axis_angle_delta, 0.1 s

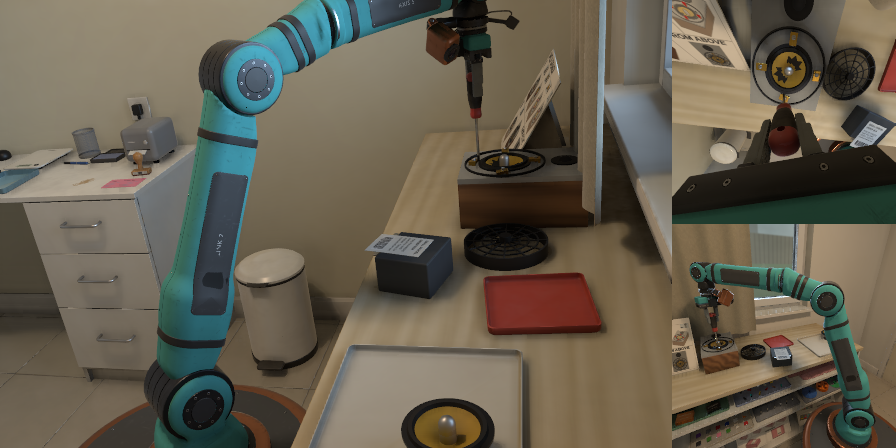R 544 601 293, 0 0 -100, 41 -91 0, 31. Camera 740 -870 641, -33 86 -39, 94 30 -13

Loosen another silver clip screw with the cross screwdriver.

position: -0.2 1.0 -0.1; rotation: 0.76 0.61 0.20 0.1; gripper: 2.2
